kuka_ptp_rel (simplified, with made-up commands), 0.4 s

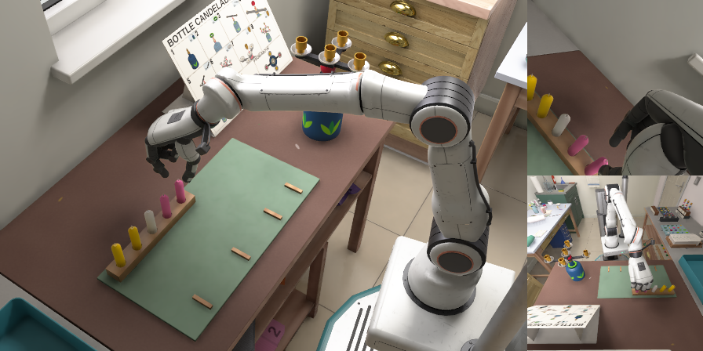R joints -3 12 93 -9 44 -15, 709 65 914, -1 1 -100, 100 9 0, 17, tips 21 39 176, 24 93 178, 7 62 106, -14 57 94, -30 55 85. Torso joints 321. Camera 188 834 1934, 24 -62 -75, -93 -37 1

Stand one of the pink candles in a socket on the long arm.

PTP_REL {A1 0.19, A2 0.65, A3 3.14, A4 1.16, A5 -4.48, A6 1.38}
GRIP(17.6)
SET_index({index_x 1.4, index_y 0.7, index_z 0.0})
